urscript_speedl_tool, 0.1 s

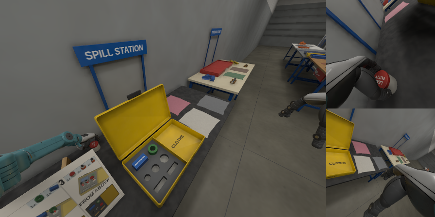R 393 231 221, 0 100 0, 17 0 99, 96, tips 15 -12 123, 21 106 124, 4 106 125. L -477 657 449, 0 100 1, -17 1 -99, 47, tips 15 -15 124, 22 -78 125, 4 -77 126. Base. Camera 700, 0 60 80, 100 0 0

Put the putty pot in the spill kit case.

speedl(in_tool([0.000, 0.000, 0.000, 0.00, 0.00, 0.00]), a=5) # right
rq_move(0) # right
set_thumb([0.000, 0.000, 0.000]) # right
set_index([0.000, 0.000, 0.000]) # right
set_middle([0.000, 0.000, 0.000]) # right
speedl(in_tool([0.000, -0.001, -0.051, 0.00, 0.00, 0.00]), a=5) # left
rq_move(168) # left
set_thumb([0.000, 0.000, 0.000]) # left
set_index([0.000, 0.000, 0.000]) # left
set_middle([0.000, 0.000, 0.000]) # left
set_base([0.000, 0.000, 0.00])
